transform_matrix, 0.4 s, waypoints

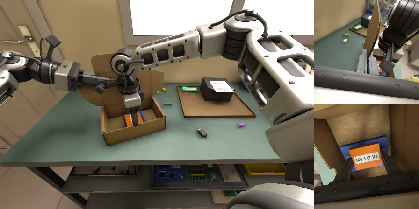R 453 -123 818, 0 0 -100, 99 -13 0, 67. L 526 -66 953, -12 -93 -35, -99 13 0, 2. Base. Head -28 38. Camera 116 -41 1140, 69 -38 -61, -48 -88 0
right matrix: 0.134 0.991 0.001 0.453 0.991 -0.134 0.001 -0.123 0.001 0.001 -1.000 0.818; gripper: 0.067
left matrix: -0.049 -0.991 -0.123 0.526 -0.343 0.132 -0.930 -0.066 0.938 -0.003 -0.346 0.953; gripper: 0.002
base: 0.000 0.000 0.000
head: -0.497 0.660

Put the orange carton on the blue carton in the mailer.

right matrix: 0.135 0.991 0.000 0.453 0.991 -0.135 0.000 -0.124 0.000 0.000 -1.000 0.818; gripper: 0.078
left matrix: -0.046 -0.991 -0.126 0.526 -0.343 0.134 -0.930 -0.066 0.938 0.000 -0.346 0.952; gripper: 0.000
head: -0.494 0.660
